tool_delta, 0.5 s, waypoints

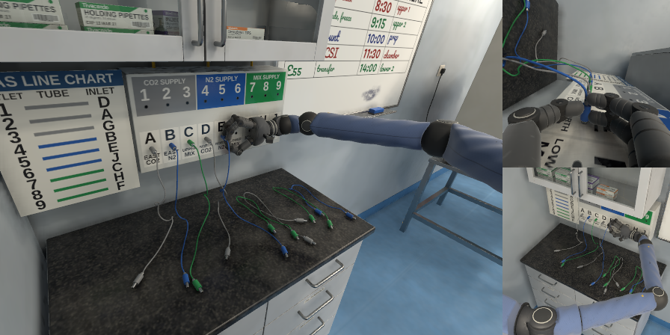R -69 344 846, -86 8 -51, -4 -99 -10, 4, tips 0 -15 159, 15 10 161, -15 14 161. Base. Camera 644, 3 47 88, 100 -7 0

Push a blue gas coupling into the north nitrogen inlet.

R487498500500500500496t500519488i500483490m500484491 B500500500
